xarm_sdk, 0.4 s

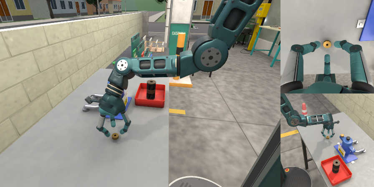R 395 249 48, 0 1 -100, -4 -100 -1, 45, tips 0 -31 152, 27 15 153, -27 15 152. Base. Camera 25 518 461, 57 -65 -49, -75 -66 1
arm.set_servo_cartesian([394.9, 249.5, 48.2, -179.7, 0.0, -2.1])
arm.set_gripper_position(257)
arm.move_thumb(0.0, -30.5, 152.4)
arm.move_index(26.6, 15.3, 152.6)
arm.move_middle(-26.5, 15.3, 152.4)
base.move(0.0, 0.0, 0.0)

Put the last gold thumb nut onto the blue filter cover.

arm.set_servo_cartesian([393.5, 249.8, 17.9, -179.7, 0.0, -2.1])
arm.set_gripper_position(258)
arm.move_thumb(0.0, -30.6, 152.4)
arm.move_index(26.2, 15.7, 152.6)
arm.move_middle(-26.3, 14.9, 152.3)
base.move(0.1, 0.0, 0.0)
